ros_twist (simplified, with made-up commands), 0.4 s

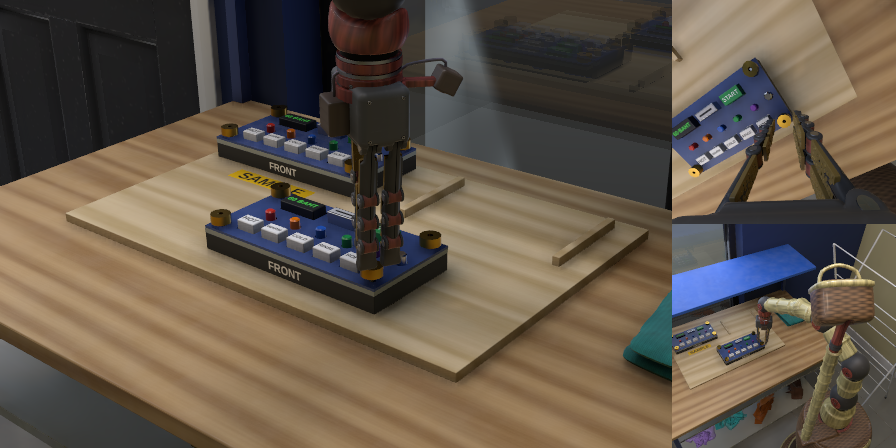R 576 239 93, 1 4 -100, -26 -97 -4, 29. Base. Camera -6 -603 589, 49 76 -42, 83 -55 -3

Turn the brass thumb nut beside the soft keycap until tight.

twist: {linear: {x: 0.002, y: 0.000, z: -0.019}, angular: {x: -0.08, y: 0.00, z: 0.85}}
gripper: {position: 0.029}
cmd_vel: {linear: {x: 0.000, y: 0.000}, angular: {z: 0.000}}
